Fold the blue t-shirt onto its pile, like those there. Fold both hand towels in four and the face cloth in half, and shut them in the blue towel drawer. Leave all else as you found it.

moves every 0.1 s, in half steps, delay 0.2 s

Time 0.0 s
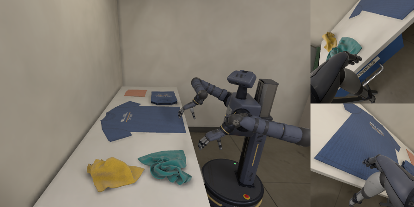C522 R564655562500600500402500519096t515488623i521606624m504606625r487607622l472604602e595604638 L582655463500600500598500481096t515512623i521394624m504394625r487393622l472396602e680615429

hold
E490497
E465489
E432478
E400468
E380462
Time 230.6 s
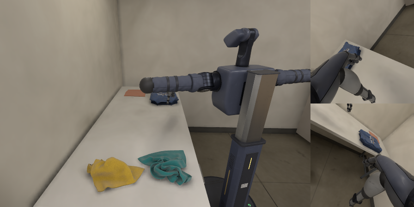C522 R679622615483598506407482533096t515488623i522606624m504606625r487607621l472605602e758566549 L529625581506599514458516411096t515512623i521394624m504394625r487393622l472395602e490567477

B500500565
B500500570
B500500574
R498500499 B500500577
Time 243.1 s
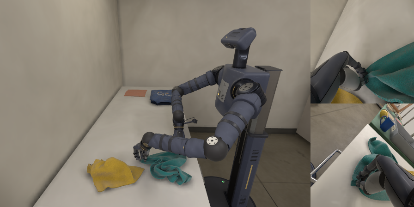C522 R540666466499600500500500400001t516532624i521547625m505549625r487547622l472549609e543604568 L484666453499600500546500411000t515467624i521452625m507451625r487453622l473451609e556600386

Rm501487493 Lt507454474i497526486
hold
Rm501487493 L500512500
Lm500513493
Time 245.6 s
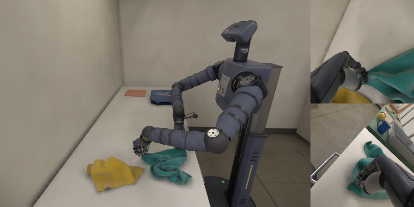C522 R540655466500600500500500400000t516533624i522548625m503548625r487547622l472549609e543592568 L484655453499600500546500411000t515466624i521451625m505452625r487453622l473451609e556587386

R500462500e500460500 L500462500e500460502
R500460500e500460500 L500460500e500460502
R502458500e500458500 L502458500e500458500
R500458500e500458500 L502458502e500458500
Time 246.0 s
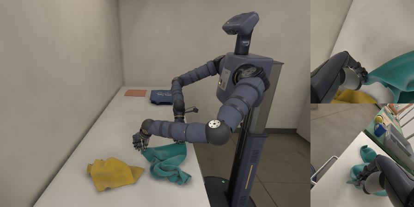C522 R539646466500600500500500400000t516534624i522548625m503547625r487547622l472549609e543583568 L484646453500600500546500411000t515466624i521451625m505452625r487453622l473451609e556579386

R500460500e500458500 L500458500e500458500
R500460500e500458500 L500458500e500458502
R500464500e502460500 L500464500e500460502
R500474500e502468498 L500476500e499468504
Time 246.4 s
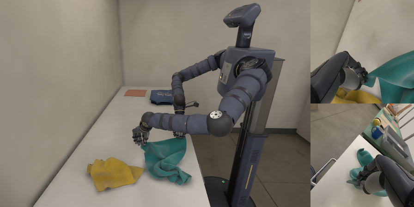C522 R539637466500600500500500400000t516534624i522548625m503547625r487547622l472549609e543574568 L484637453500600500546500411000t515466624i521451625m505452625r487453622l473451609e556569386

L500490500
hold
hold
hold
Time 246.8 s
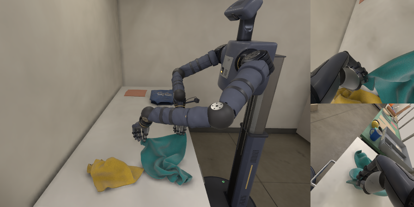C522 R539633466500600500500500400000t516534624i522548625m503547625r487547622l472549609e544570568 L484633453500600500546500411000t515466624i521451625m505452625r487453622l473451609e556566386

hold
hold
hold
hold
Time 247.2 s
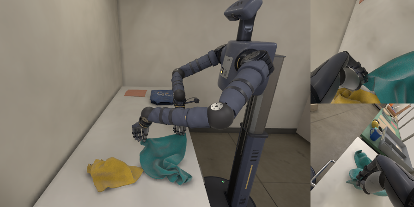C522 R539633466500600500500500400000t516534624i522548625m503547625r487547622l472549609e544570568 L484633453500600500546500411000t515466624i521451625m505452625r487453622l473451609e556565386

R504486503 L501484508500502498500
R505472507502502500500 L500470516502504498500
R505462509 L499460520502508500500
R503460509502500498500 L499458518502508500500
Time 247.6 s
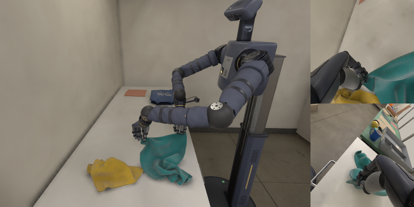C522 R540630467500600501500501400000t516534624i522548625m503547625r487547622l472549609e543569569 L484630454500600501545501411000t515466624i521451625m505452625r487453622l473451609e555565386

R503456509504500499500 L499454518502510500500
R503450509 L499452520504510499500
R502448510504500501500 L499450522504510499500
R502444512504500499500 L496444524504510501500
